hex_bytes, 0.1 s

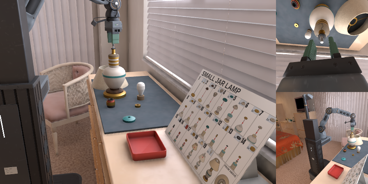R -132 178 1344, 0 100 0, -52 0 85, 37. Base. Camera 498, 0 33 94, 100 0 0

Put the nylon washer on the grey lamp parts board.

7FF80186D8008008009B9800800800
